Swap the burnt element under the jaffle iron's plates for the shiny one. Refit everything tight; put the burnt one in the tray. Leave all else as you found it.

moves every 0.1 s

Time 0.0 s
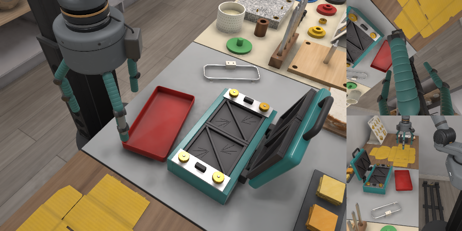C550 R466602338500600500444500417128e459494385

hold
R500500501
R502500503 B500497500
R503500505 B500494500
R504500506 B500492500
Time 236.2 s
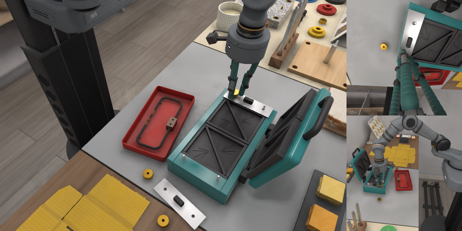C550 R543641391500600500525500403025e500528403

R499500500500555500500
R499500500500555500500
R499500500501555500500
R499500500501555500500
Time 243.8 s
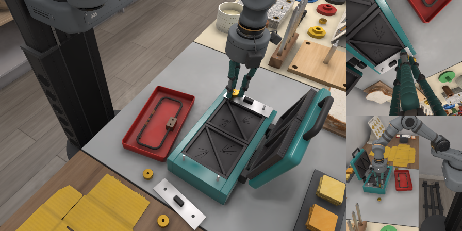C550 R543641391500600500415500552025e501527403

R499500500500555500500
R499500500500556500500
R499500500500555500500
R499500501500555500500
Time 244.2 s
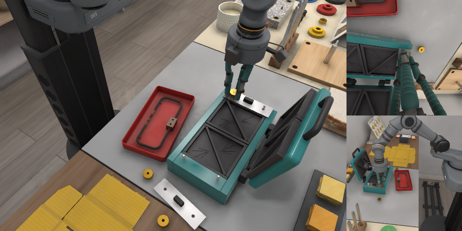C550 R543641391500600500481500598025e502527404

R499500501501552500500
R500500501501532500500
R500500501500512500500
hold
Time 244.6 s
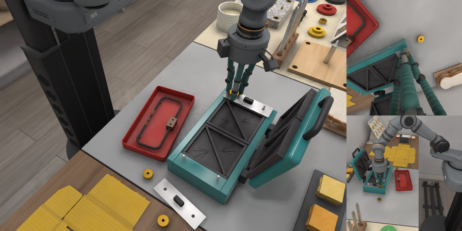C550 R542641391500600500530500595025e503526404

hold
R500500501500499500510
R500500501500499500508
hold
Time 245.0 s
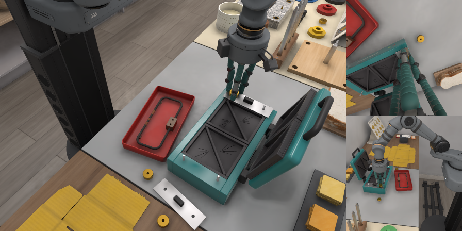C550 R543641391500600500530500595029e503526404

hold
R500500499500496500500
R500500499500477500500
R500500500500457500500
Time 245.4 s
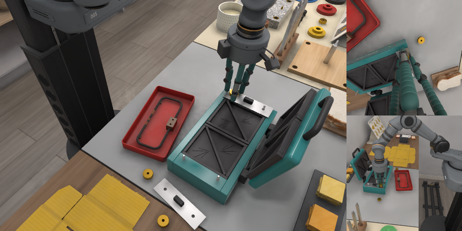C550 R542642391500600500516500599033e503526404

R500500500500447500500
R500500500500445500500
R500500500500445500500
R500500500500445500500
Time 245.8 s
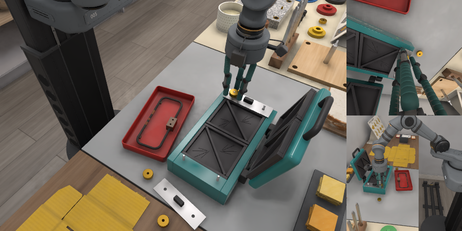C550 R542642392500600500439500579033e502527404

R500500500500445500500
R500500500500445500500
R500500500500445500500
R500500500500445500500e496504498
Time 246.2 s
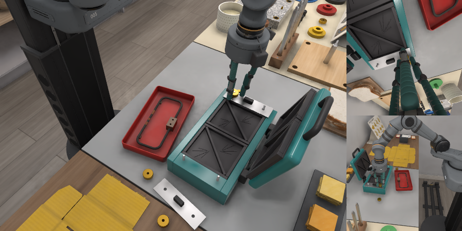C550 R542642392500600500400500509033e502527404

R500500500500445500500
R500499499501445500500
R500500500501445500500
R500501500500445500500
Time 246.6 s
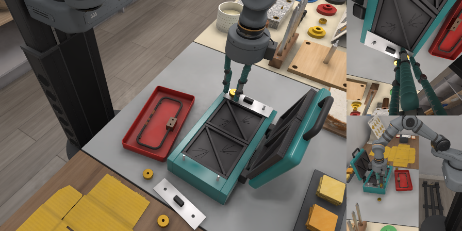C550 R542641391500600500426500433033e500528403

R500500500500445500500
R500499500500445500500
R500500500500445500500
R500500500500445500500
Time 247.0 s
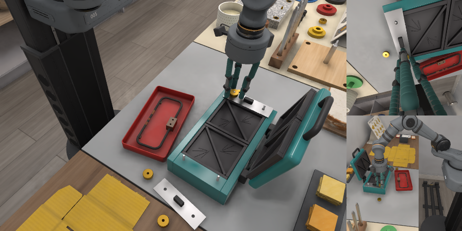C550 R542641391500600500499500400033e500528403

R500500500500445500500
R500500500500445500500
R500500500500446500500
R500500500500445500500
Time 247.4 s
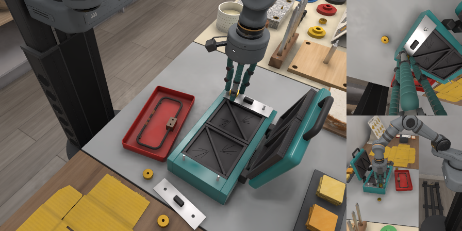C550 R542641391500600500573500431033e500529403

R500500500500445500500
R500500500500449500486
R500500500500468500500
R500500500500488500500
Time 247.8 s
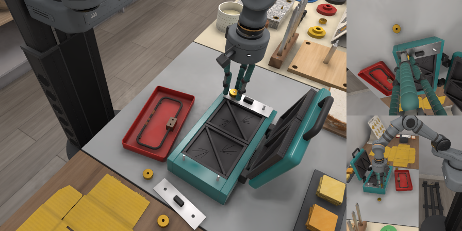C550 R542641391500600500600500493029e500529403

hold
hold
hold
hold
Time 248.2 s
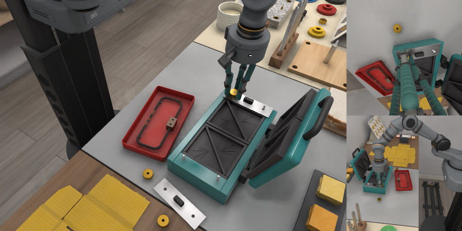C550 R543641391500600500600500495026e500529403

R499500501500501500490
R499500501500504500500
R499500501500523500500e498501500
R499500501500544500500
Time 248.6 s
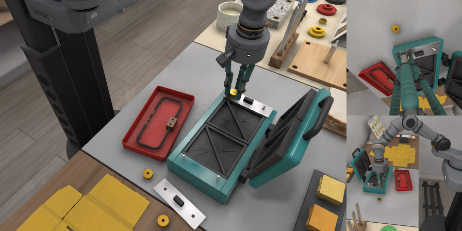C550 R543641391500600500598500481025e499529403

R499500501501554500500
R499500501501556500500
R499500501501556500500
R500500501501556500500
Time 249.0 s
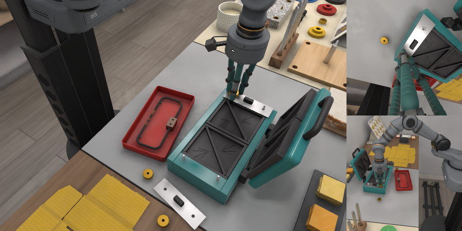C550 R542641391500600499554499416025e500529403

R500500501501556500500
R500500501501556500500
R500500501501556500500e499500499
R500500501501555500500
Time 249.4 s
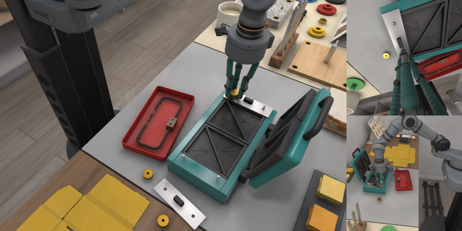C550 R542642391500600499474499403025e500528403

R500500501501555500500
R500500501500555500500
R500500500500555500500
R500500500501555500500
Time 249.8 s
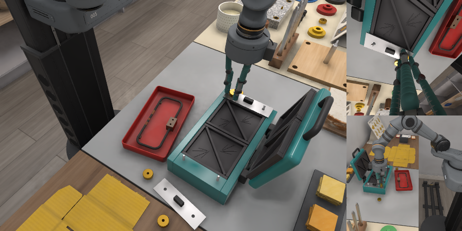C550 R542642391500600500411500454025e501528403

R500500500500555500500
R500500500500555500500
R500500500500555500500e498502499
R500500500500556500500
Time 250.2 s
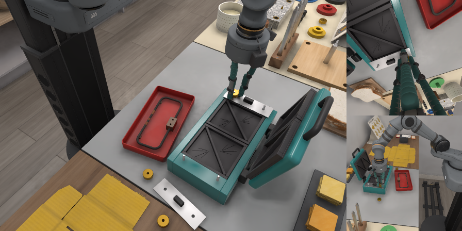C550 R542642391500600500406500533025e501527403

R500500500500556500500
R500500500500557500500
R500500500500558500500
R499500500501559500500
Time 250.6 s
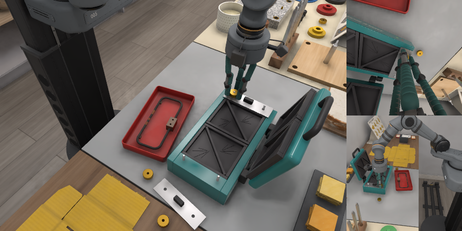C550 R543642391500600499458501591026e502527404

R499500500501559500500
R500500501501556501500
R501500501500537501500
R501500499500516500500
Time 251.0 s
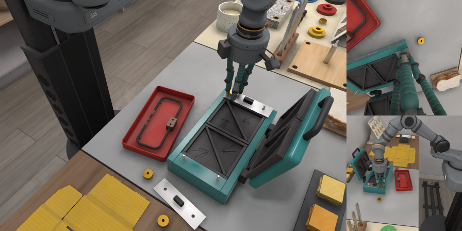C550 R543642392500600500525500597026e503526404

hold
hold
R499500500500501500510
R499500500500501500508
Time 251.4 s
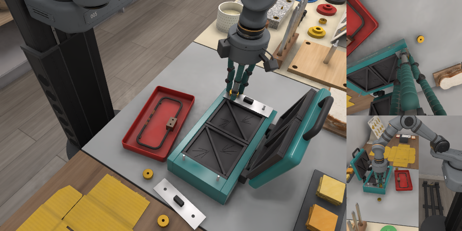C550 R543642391500600500529500596026e503526404

hold
hold
R501498500
R500491500500495500500
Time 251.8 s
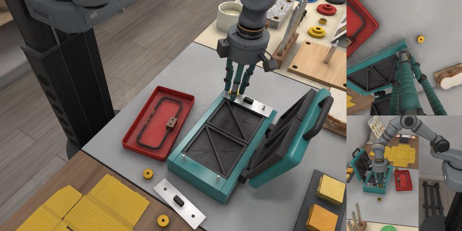C550 R542641391500600500530500595033e502526404

R500483501500488500500
R502482505500475500500
R505486509500462500500
R509492514500456500500
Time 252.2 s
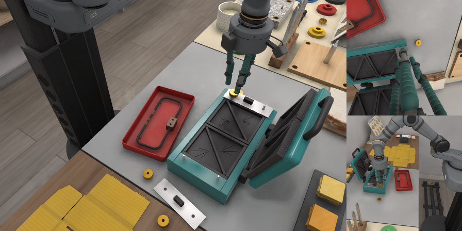C550 R543635393500600500494500600033e500523406

R511497518500455500503
R512500521500455500500
R512500521500456500500
R511501520500456500500
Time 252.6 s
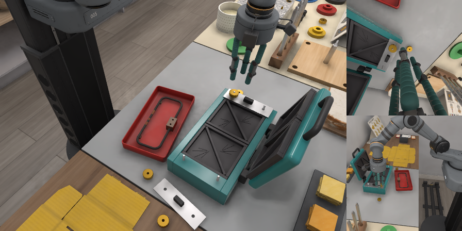C550 R548634402500600500433500575036e503524411

R510503518500455500500
R508508514500455500500
R506513510500456499500
R504518505500456499500
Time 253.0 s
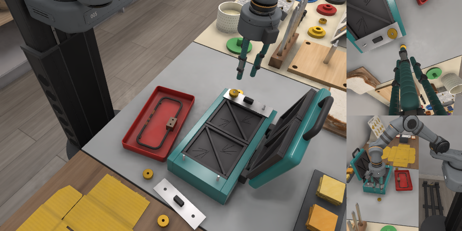C550 R552637408500600500401500516036e507527415

R501521501500456500500
R500523500501455500500
R500523500501456500500e504517496
R500522500500457499500
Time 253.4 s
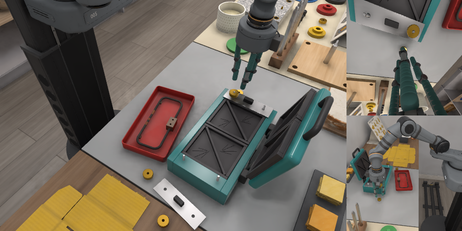C550 R553647408499600500412499452036e510533414

R500520499500462499500
R500512500500477499500
R500504500500492500500
hold
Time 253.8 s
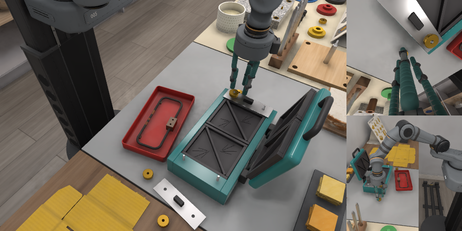C550 R553652408500600500436500423036e511537414

R500500500
R500501500
R500507500
R500513500
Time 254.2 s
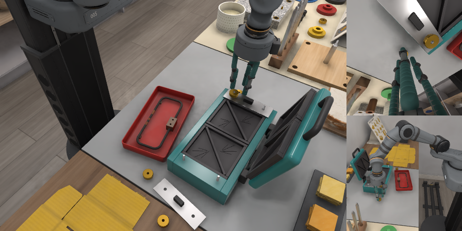C550 R553653408500600500436500424036e512538414

R500515500
R500513500
R500508500
hold
